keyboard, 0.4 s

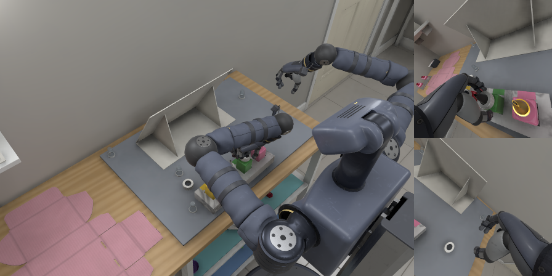R 320 872 1063, 0 100 0, -74 0 67, 40, tips 14 19 124, 24 74 125, 6 74 125, -10 40 66, -21 39 59. L 150 999 824, 1 100 0, 99 -1 -14, 46, tips 15 -16 125, 24 -78 126, 6 -77 126, -10 -40 66, -21 -39 60. Base. Camera 1985, 0 74 67, 100 -1 0

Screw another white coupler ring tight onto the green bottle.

R> x1 L> d1 x11 thumb 0 -6 0 index 0 5 0 middle 0 6 0
